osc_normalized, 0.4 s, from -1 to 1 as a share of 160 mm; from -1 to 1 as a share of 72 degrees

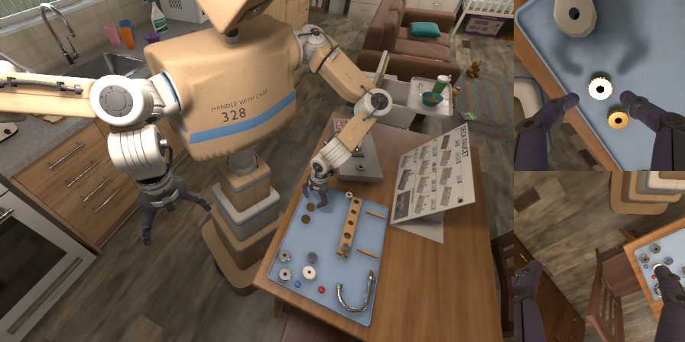R 296 -339 1163, 0 0 -100, 0 100 0, 126, tips 0 -74 146, 0 74 147. L 284 156 811, -1 1 -100, 100 7 -1, 47, tips 0 32 146, 0 -31 147. Base. Camera 633 -340 1663, -55 36 -76, 57 82 -2

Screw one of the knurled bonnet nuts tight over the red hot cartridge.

[-0.001, 0.002, 0.001, 0.000, 0.000, 0.000, -1.00, 0.000, 0.000, 0.000, 0.000, 0.000, 0.000, -0.001, -0.022, -0.016, 0.000, 0.000, 0.000, 0.25, 0.000, 0.000, 0.000, 0.000, 0.000, 0.000, 0.000, 0.000, 0.000]
